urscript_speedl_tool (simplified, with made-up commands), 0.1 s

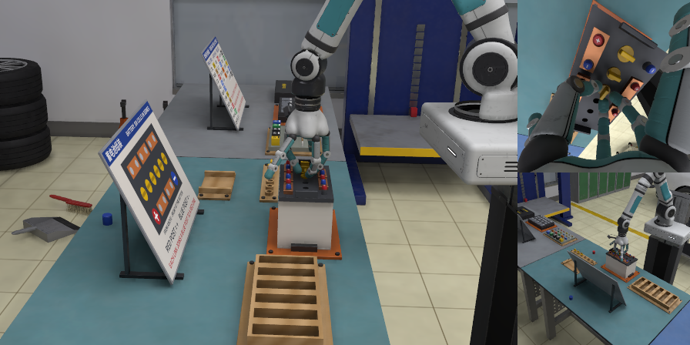R 117 525 1461, 0 100 0, 86 0 -50, 19, tips 0 -17 146, 113 -37 129, 10 14 147, -11 15 147, -113 -37 129. Base. Camera 684, 0 34 94, 100 -1 0

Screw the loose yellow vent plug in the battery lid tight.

speedl(in_tool([0.000, 0.000, 0.000, 0.00, 0.00, 0.00]), a=5)
rq_move(232)
set_thumb([0.000, 0.030, 0.006])
set_index([0.000, 0.000, 0.000])
set_middle([-0.021, -0.030, 0.008])
set_ring([0.027, -0.034, 0.003])
set_little([0.000, 0.000, 0.000])
set_base([0.000, 0.000, 0.00])
